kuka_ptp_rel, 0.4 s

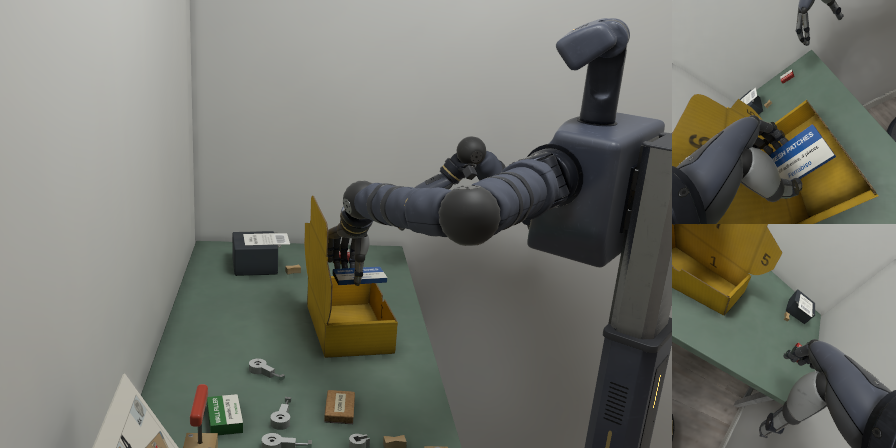R joints 33 16 -37 122 32 -97 15, 458 -28 985, 0 0 -100, 77 64 0, 96, tips 15 -12 123, 21 102 125, 4 106 126, -12 106 121, -28 102 103. L joints 59 102 -71 125 103 -42 -23, 382 367 1008, 0 0 -100, -77 64 0, 53, tips 16 -10 124, 21 -78 125, 4 -79 125, -13 -78 121, -28 -90 109. Torso joints 741. Base. Camera -512 1587 1678, 57 -74 -35, -78 -62 4

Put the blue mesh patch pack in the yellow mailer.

R: PTP_REL {A1 -0.02, A2 0.02, A3 0.01, A4 0.05, A5 0.00, A6 0.00, A7 0.01}
L: PTP_REL {A1 -3.96, A2 -2.95, A3 -4.25, A4 -2.24, A5 -3.87, A6 6.47, A7 -1.08}
L: GRIP(38.2)
